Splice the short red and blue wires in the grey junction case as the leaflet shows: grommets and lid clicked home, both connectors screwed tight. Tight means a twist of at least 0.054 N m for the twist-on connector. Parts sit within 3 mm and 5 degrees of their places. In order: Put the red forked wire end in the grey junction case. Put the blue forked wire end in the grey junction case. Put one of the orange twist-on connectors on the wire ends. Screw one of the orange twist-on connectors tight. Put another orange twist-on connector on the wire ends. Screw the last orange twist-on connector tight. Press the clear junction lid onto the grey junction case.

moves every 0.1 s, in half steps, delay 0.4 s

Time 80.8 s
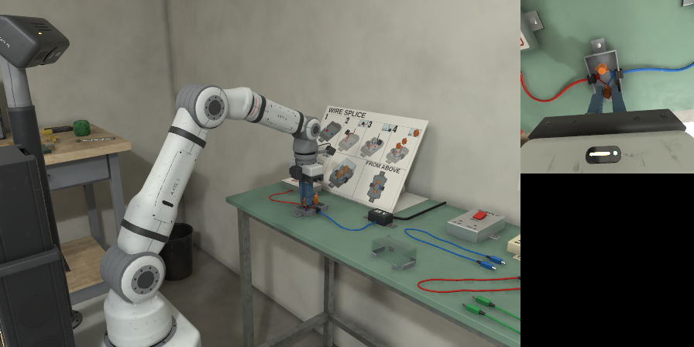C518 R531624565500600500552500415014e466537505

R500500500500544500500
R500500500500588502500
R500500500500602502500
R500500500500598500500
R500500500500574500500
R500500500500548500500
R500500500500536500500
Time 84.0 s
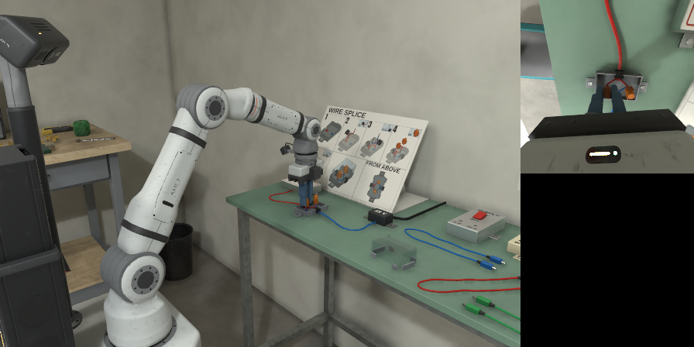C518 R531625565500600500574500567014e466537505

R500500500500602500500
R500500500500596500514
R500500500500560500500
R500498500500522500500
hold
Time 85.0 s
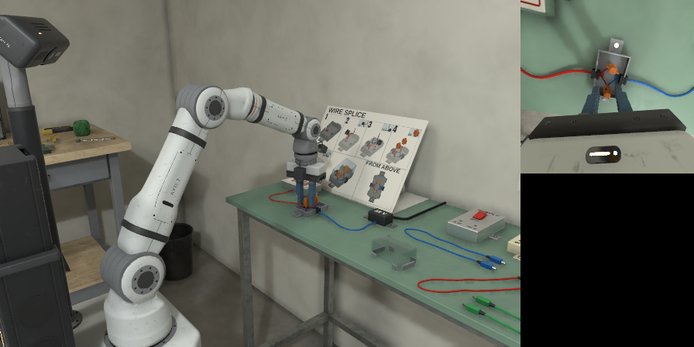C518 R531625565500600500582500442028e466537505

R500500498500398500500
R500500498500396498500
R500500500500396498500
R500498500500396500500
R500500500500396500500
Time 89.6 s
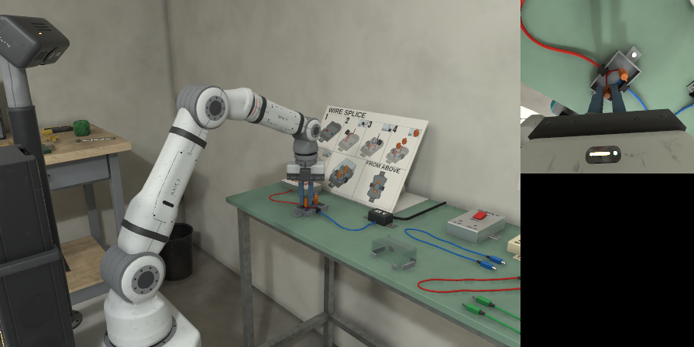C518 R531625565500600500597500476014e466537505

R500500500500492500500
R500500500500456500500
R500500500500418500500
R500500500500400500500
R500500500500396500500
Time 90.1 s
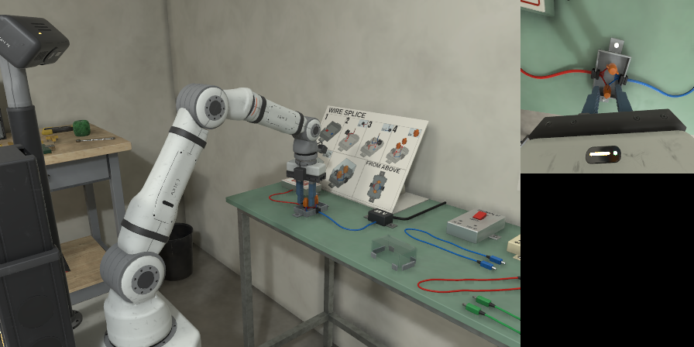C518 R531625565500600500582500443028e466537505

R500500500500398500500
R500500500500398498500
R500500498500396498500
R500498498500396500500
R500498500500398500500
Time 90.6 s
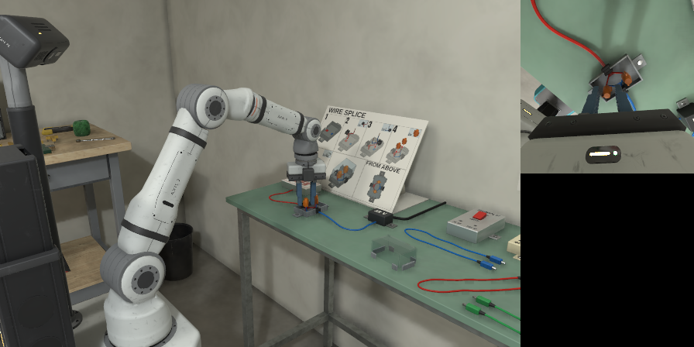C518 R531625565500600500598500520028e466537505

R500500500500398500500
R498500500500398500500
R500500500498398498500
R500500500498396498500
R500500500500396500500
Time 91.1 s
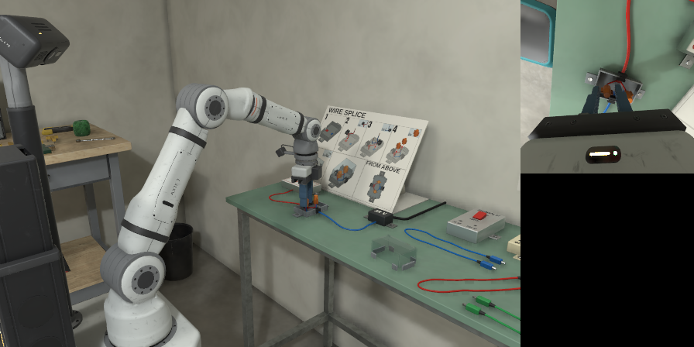C518 R531625565500600501538499592028e466537505

R500500500500398500500
R500498500500398500500
R500498500500398500500
R500500498500398498500
R500500500500398498500
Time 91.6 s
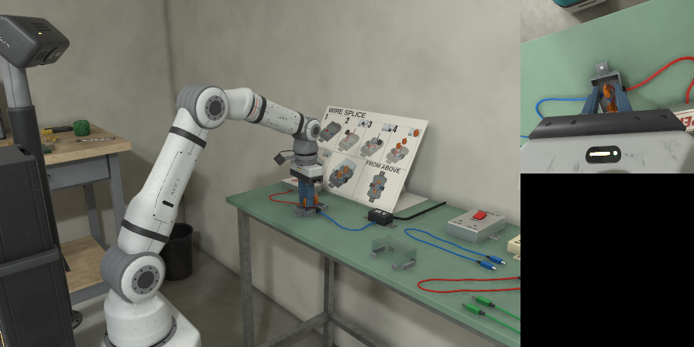C518 R531625565500600500445500583028e466537505

R500500500498396500500
R500500500498396500500
R498500500500398498500
R498498500500398498500
R500498500500398500500
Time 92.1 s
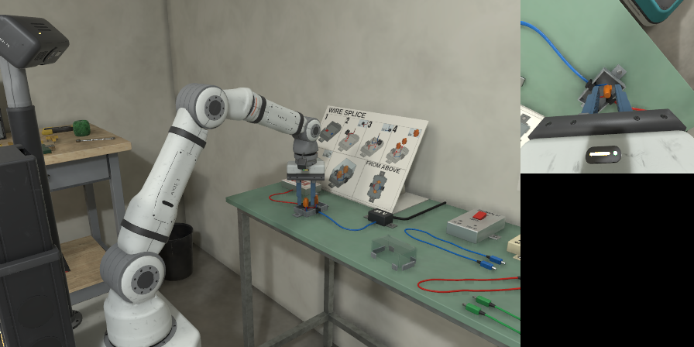C518 R531625565500600501401500511028e466537505

R502500500500398500500
R500500500500396500500
R500500500500396500500
R500500500500398498500
R500500498500398498500
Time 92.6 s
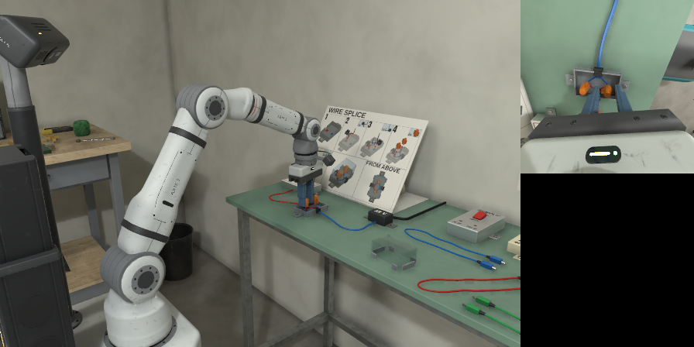C518 R531625565500600500443500418028e466537505

R498498500500404500500
R500500500500440500500
hold
hold
R500498500500500500480
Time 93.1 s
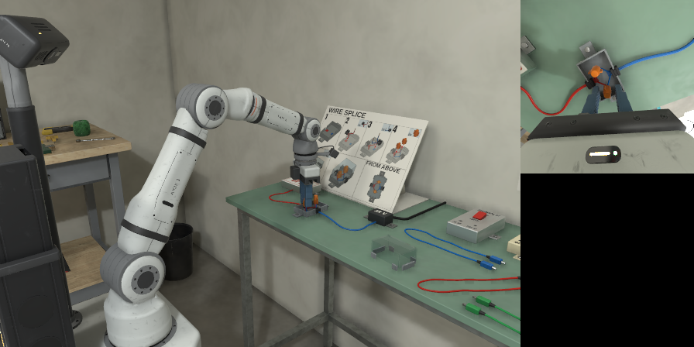C518 R531625565500600500527500404028e466537505

hold
hold
hold
hold
hold
hold
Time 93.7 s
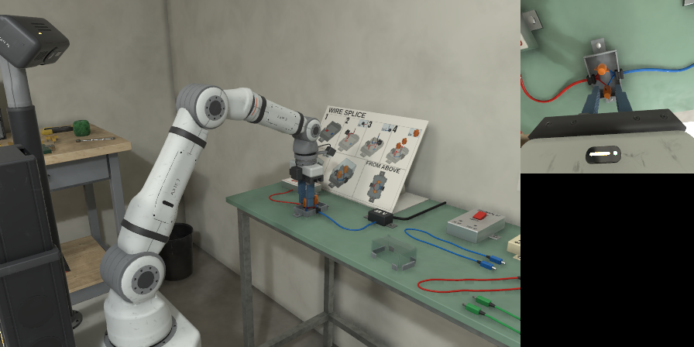C518 R531625565500600500552500415024e466537505

hold
R500500500500546500500
R500500500500590500500
R500500500500604500500
R500500500502604502500
R500500500502604502500
R500500500500604500500
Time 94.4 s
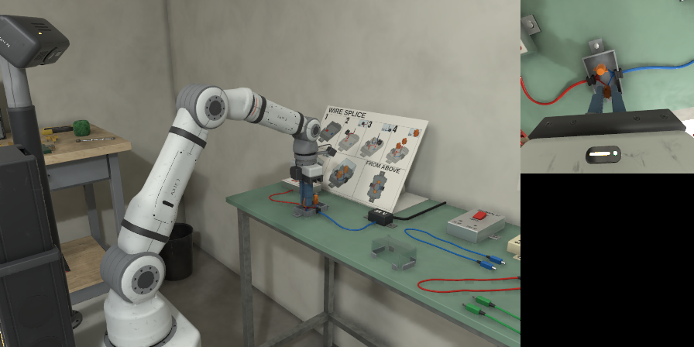C518 R531625565500600500539500408014e466537505

R500500500500606500500
R500500500502606500500
R500500502502606500500
R500500502500604500500
R500500502502604502500
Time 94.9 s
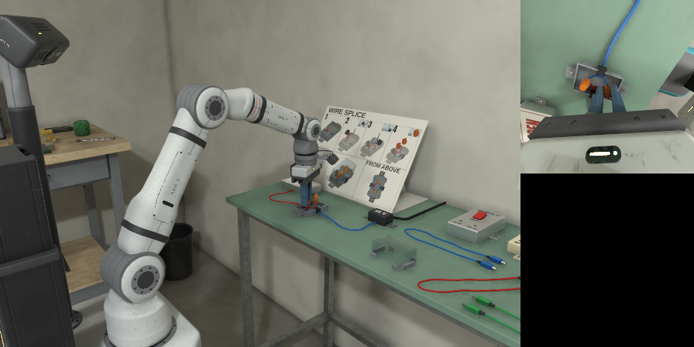C518 R531625565500600500445500417014e466537505

R500500502502606500500
R500500502502606500500
R500500502502604500500
R502500502502604500500
R502500502500606500500
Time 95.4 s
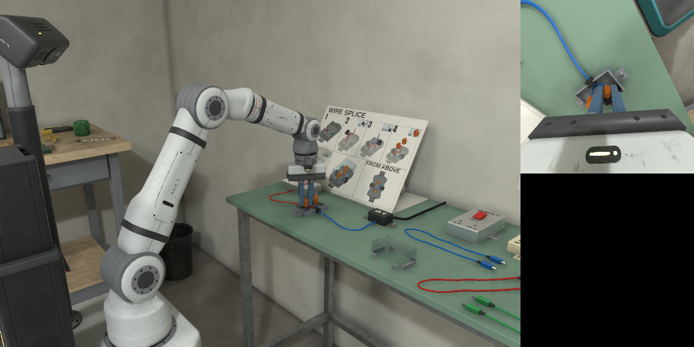C518 R531625565500600499400500491014e466537505

R502500500500606500500
R502500500502606500500
R502500500502606500500
R502500500500604500500
R502500500500604500500
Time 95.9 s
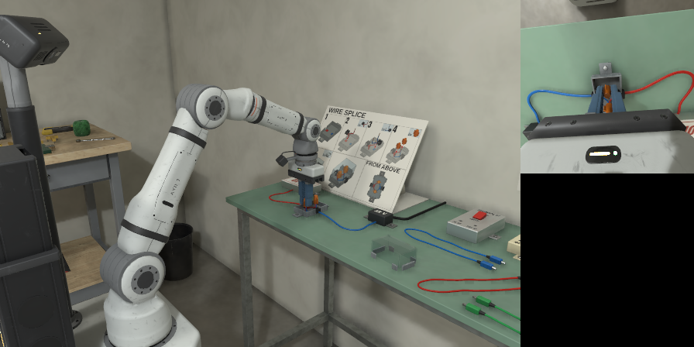C518 R531625565500600500447500585014e466537505

R502500500500606500500
R502500500500606500500
R502500500500600500500
R502500500502580500500
R502500500502560500500
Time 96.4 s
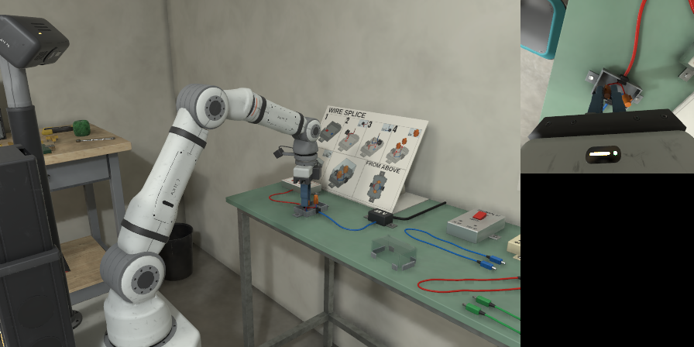C518 R531625565500600500543500590014e466537505

R500500500500548500500
R500500500500546500500
R500500500500546500500
R500500500500544500500
R500500500500534500500
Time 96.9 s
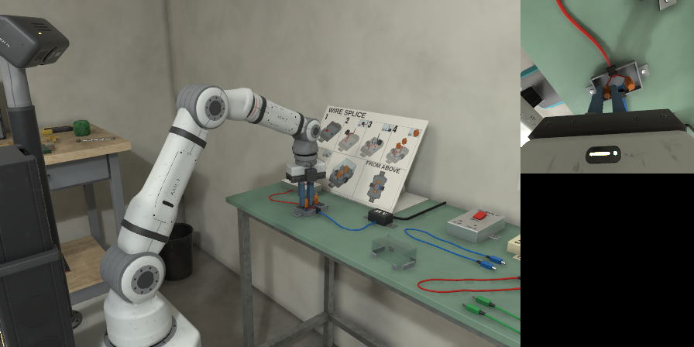C518 R531625565500600501595500530014e466537505

R500500500500522500500
R500500498500516500504
R500500498500516500500
R500500500500516500500
R500500500500496500500
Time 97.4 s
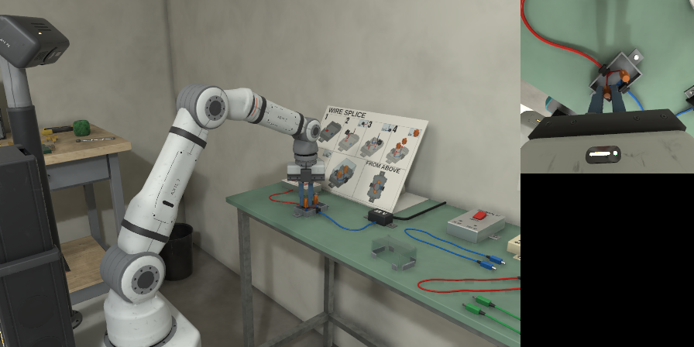C518 R531625565500600500600500491014e466537505

hold
hold
hold
hold
R500500500500516500500
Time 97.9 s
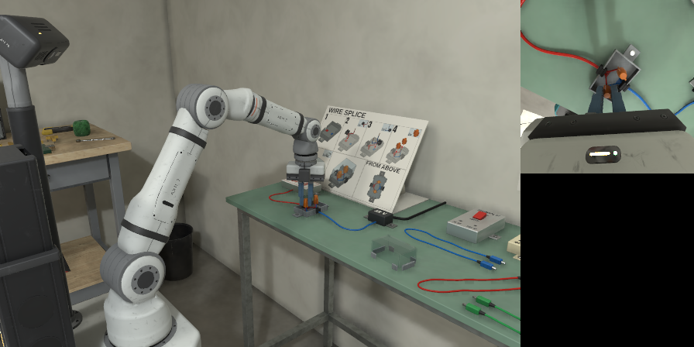C518 R531625565500600500598500482014e466537505

R500500500500532500500
R500500500500524500500
hold
hold
R500500500500502500516
hold
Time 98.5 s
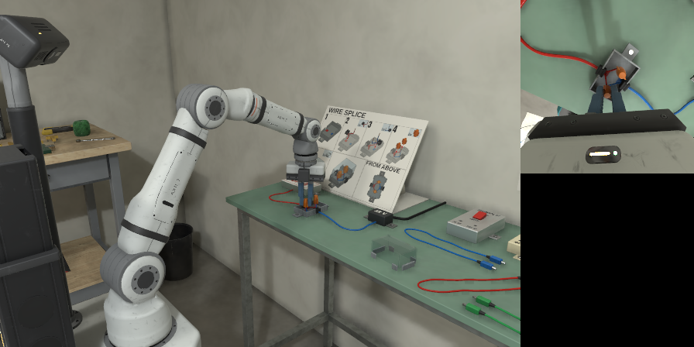C518 R531625565500600500597500475014e466537505

hold
hold
hold
hold
R500486500
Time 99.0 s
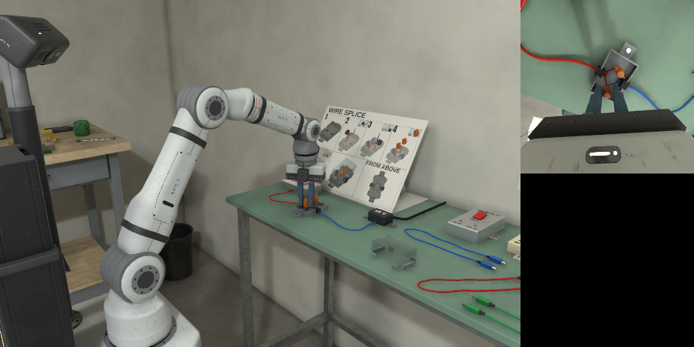C518 R531625565500600500595500468023e466537505

R500470498
R501456494500498500500
R507450487498496500500
R519460468492490499500
R531474446488482497540
R544486425484476498540
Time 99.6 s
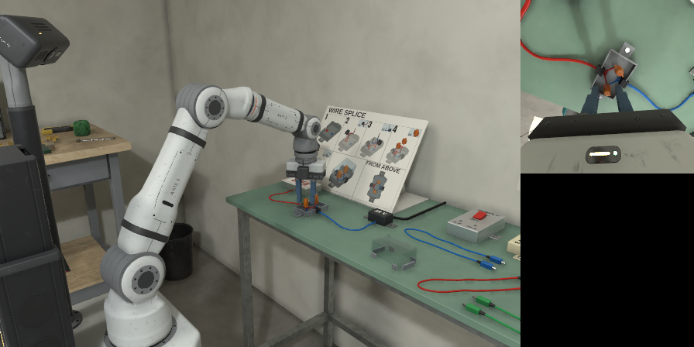C518 R531622565500600500595500468030e466536504

R551494412480472498540
R555500408480472498540
R555500408479472496540
R555498408477470496536
R555498408477470496500
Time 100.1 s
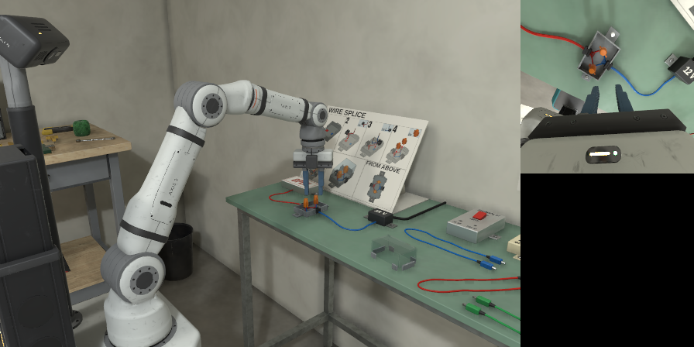C518 R538613554502600492598497481030e466535500

R555498410479472496500
R555498408479472496500
R555498408477470496500
R557498410477470496500
R557498412479470496500
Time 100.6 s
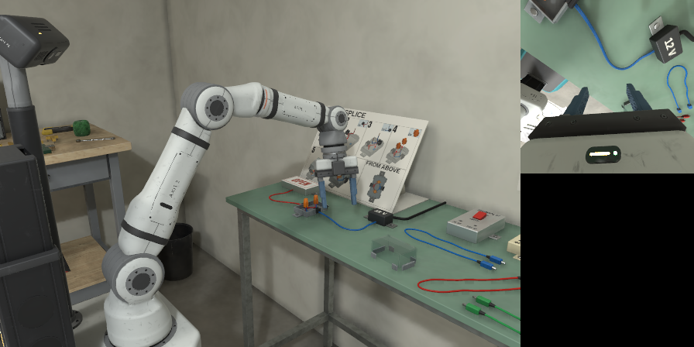C518 R552613529509596474599494510075e470535495

R555498414480472498500
R548504423482476498500
R540512437486480497500
R524518461490486497500
R512518483
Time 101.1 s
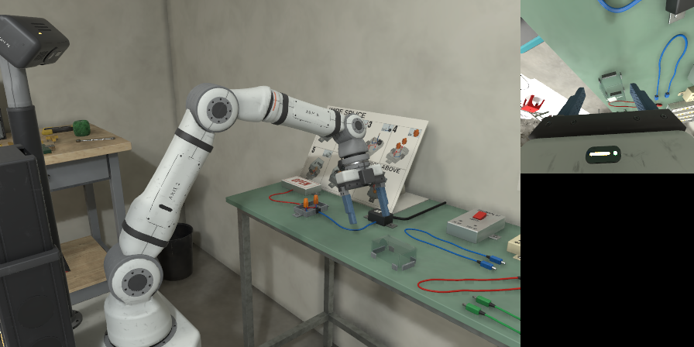C518 R568612504520590460592496538084e474535489

R503512494498498498500
hold
hold
R500498502
hold
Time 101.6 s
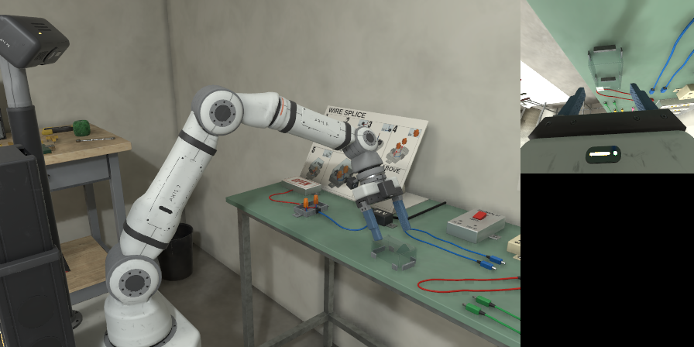C518 R576616489528584454585500552084e477536486

hold
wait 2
R504510496498500500500
R505522493496500500500
R507532493
R504536496498500502500
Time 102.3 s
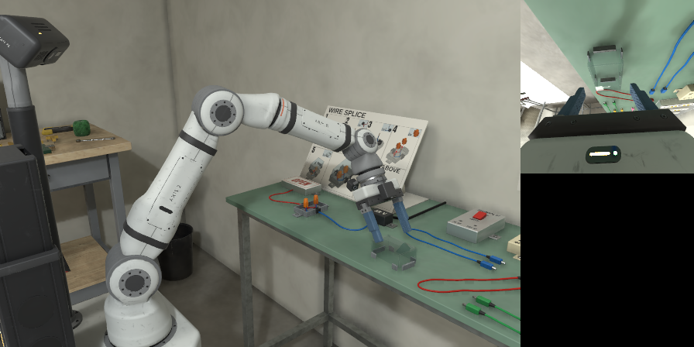C518 R577616489529584454585500553084e477536486

R502534498
R502528500
R500520500
R500512500
hold
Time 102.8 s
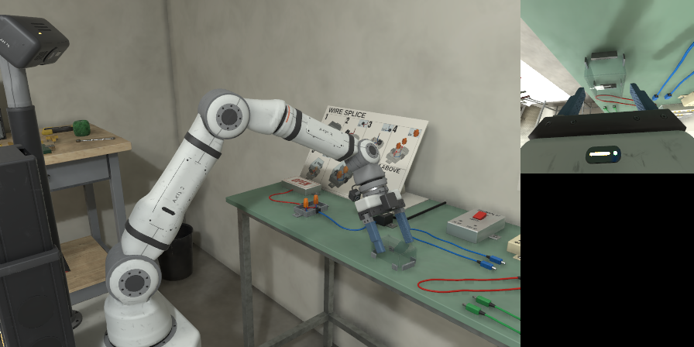C518 R578624488528583452585502553084e480538487

hold
R500500500500498498460
R500500500500498498460
R498500500500500500460
R498500500500502502460
R500500500500500500460
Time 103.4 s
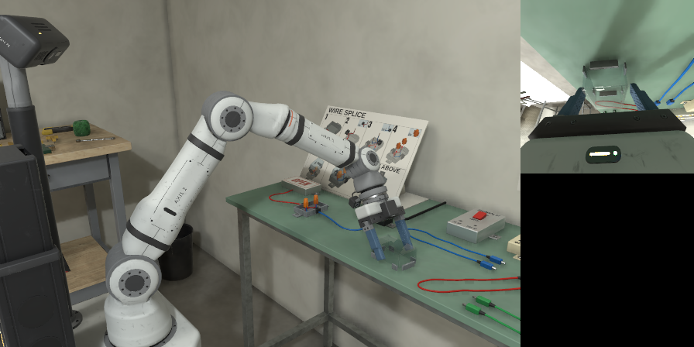C518 R578627488528583452585502553084e482540487

R500500500500500500460
R500500500500500500490
R500498500500500500490
R500498500500500500490
hold
